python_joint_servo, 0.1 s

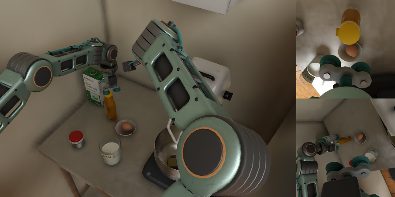R joints 137 11 61 78 46 -27 11, 648 -4 493, 48 36 -80, -19 -85 -49, 40. L joints 109 3 3 45 -5 -70 -120, 710 237 207, -11 -10 -99, 84 -55 -4, 40. Torso joints 832. Camera 128 -287 967, 60 35 -72, 52 -86 1
right.servo_j([2.387, 0.184, 1.066, 1.369, 0.797, -0.470, 0.195])
right.gripper.move(0.040)
left.servo_j([1.895, 0.048, 0.052, 0.786, -0.093, -1.222, -2.087])
left.gripper.move(0.040)
torso.move(0.832)

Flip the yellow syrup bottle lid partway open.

right.servo_j([2.310, 0.200, 1.120, 1.459, 0.718, -0.257, 0.331])
left.servo_j([1.964, 0.055, -0.042, 0.940, -0.085, -1.054, -2.088])
